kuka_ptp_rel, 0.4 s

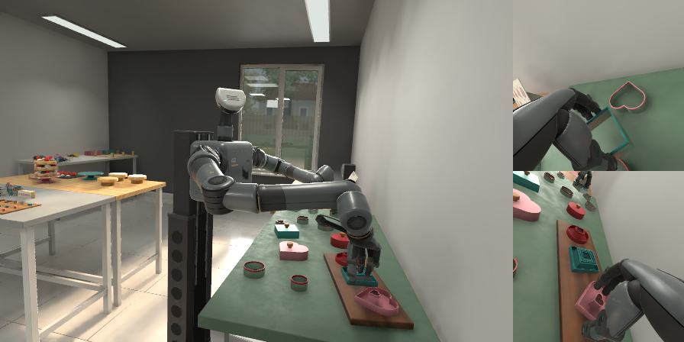R joints 53 59 -39 71 104 -76 -57, 652 -306 114, 0 0 -100, 33 95 0, 55, tips 17 11 124, 27 82 125, 6 83 125, -13 40 67. L joints 5 79 -19 125 35 -89 96, 501 418 104, 1 1 -100, -59 -81 -1, 68, tips 17 -4 123, 27 -89 125, 6 -89 124, -13 -42 58. Torso joints 668. Base. Camera 691 -1133 481, -39 91 -13, 92 40 5

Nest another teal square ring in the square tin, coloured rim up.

R: PTP_REL {A1 2.98, A2 -2.09, A3 1.59, A4 -14.88, A5 -0.43, A6 -4.06, A7 -8.06}
R: GRIP(55.4)
L: PTP_REL {A1 18.12, A2 -13.71, A3 -15.70, A4 -1.91, A5 -6.45, A6 -9.34, A7 -0.72}
L: GRIP(53.6)
L: SET_thumb({thumb_x -0.3, thumb_y 1.2, thumb_z -0.1})
L: SET_index({index_x 0.0, index_y -1.0, index_z -0.1})
L: SET_middle({middle_x 0.0, middle_y -1.7, middle_z 0.1})
L: SET_ring({ring_x -0.2, ring_y 0.1, ring_z 1.7})
